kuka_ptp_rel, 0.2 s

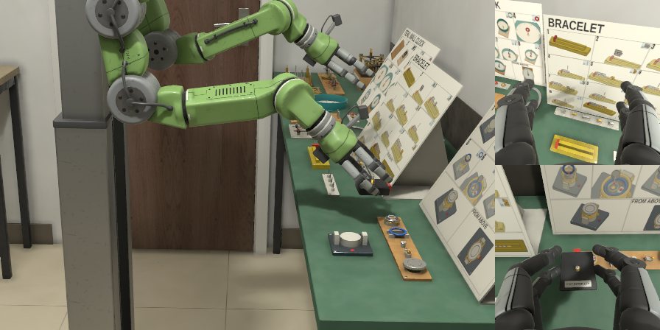R joints 1 -38 35 100 17 -59 103, 500 -199 94, 74 1 -67, 2 -100 1, 46, tips 18 -31 147, 18 31 147, -18 33 147, -18 -34 147. L joints -10 -46 53 108 1 -75 133, 505 202 230, 80 17 -57, 21 -98 0, 126, tips 18 74 147, 18 -74 147, -18 -74 147, -18 74 147. Torso joints 793. Base. Camera 217 -1552 587, 1 94 -33, 100 0 2

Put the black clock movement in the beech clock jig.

R: PTP_REL {A1 -11.23, A2 0.92, A3 0.16, A4 -0.75, A5 -10.26, A6 -1.52, A7 14.82}
R: GRIP(46.2)
R: SET_ring({ring_x 0.0, ring_y 1.0, ring_z 0.0})
L: PTP_REL {A1 0.01, A2 -0.01, A3 0.04, A4 0.02, A5 0.04, A6 -0.05, A7 -0.01}
